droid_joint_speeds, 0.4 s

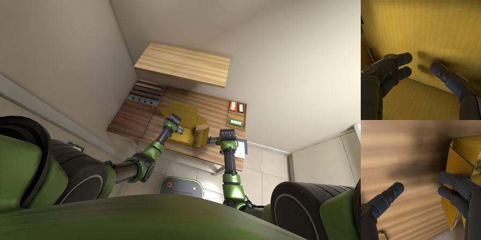R joints -3 -11 102 -17 -86 -78, 429 -180 101, 19 40 -90, 4 91 41, 49, tips 0 -34 146, 12 33 147, -12 32 147. L joints -16 8 69 -20 -73 -74, 511 80 28, 9 -39 -92, 17 91 -37, 26, tips 0 22 146, 12 -20 146, -12 -21 147. Torso joints 843. Base. Head 8 61. Camera 94 8 981, 48 7 -87, 14 -99 0

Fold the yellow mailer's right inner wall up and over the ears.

[-0.37, 0.13, -0.08, 0.12, -0.16, 0.32, 0.61, 0.000, 0.000, 0.000, 0.000, 0.000, 0.000, 0.000, 0.000, 0.000, 0.00, 0.00, 0.00, 0.00, 0.00, 0.00, 0.65, 0.000, 0.000, 0.000, 0.000, 0.000, 0.000, 0.000, 0.000, 0.000, 0.000, 0.000, 0.000, 0.000, 0.00, 0.00]
